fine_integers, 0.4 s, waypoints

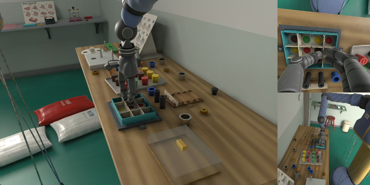R 513 -268 53, 3 9 -100, 30 95 9, 8, tips 0 -16 176, 15 15 178, -15 15 178. Camera 92 -931 460, 52 73 -45, 80 -59 -4
51292,-26833,5269,4801,30859,1409,838,0,-1620,17623,1517,1468,17766,-1517,1468,17752

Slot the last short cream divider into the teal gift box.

51270,-26911,7371,4874,30868,1362,773,0,-1535,17623,1517,1399,17764,-1517,1377,17750
